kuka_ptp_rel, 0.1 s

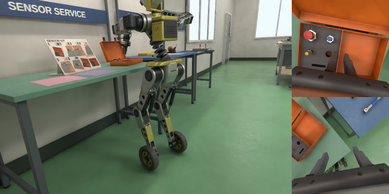R joints 139 76 -113 122 -82 95 -125, 380 -331 1103, 29 -6 -95, -20 -98 0, 70. L joints 86 -11 -88 43 -109 86 77, 567 -61 935, 23 9 -97, 37 -93 0, 20. Torso joints 407. Base. Camera -1040 1010 1011, 74 -61 -28, -65 -76 -5

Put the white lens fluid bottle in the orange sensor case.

; hold
